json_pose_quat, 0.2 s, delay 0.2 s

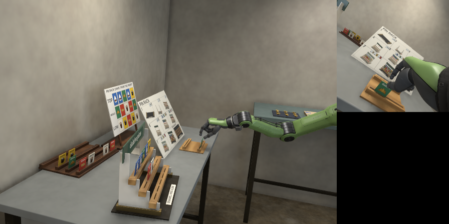R 608 -615 83, 34 -39 -86, 58 -63 52, 0, tips 20 41 124, 21 67 126, 5 35 76, -9 33 67. Base. Camera 1553 543 552, -51 -83 -23, -86 51 7
{"arm": {"position": [0.608, -0.615, 0.083], "rotation": [0.252, 0.897, 0.352, 0.093], "gripper": 0.000, "thumb": [0.020, 0.041, 0.124], "index": [0.021, 0.067, 0.126], "middle": [0.005, 0.035, 0.076], "ring": [-0.009, 0.033, 0.067]}, "base": [0.000, 0.000, 0.000]}

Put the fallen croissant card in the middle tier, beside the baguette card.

{"arm": {"position": [0.609, -0.618, 0.062], "rotation": [0.240, 0.902, 0.348, 0.092], "thumb": [0.019, 0.041, 0.124], "middle": [0.005, 0.034, 0.077], "ring": [-0.009, 0.032, 0.067]}}
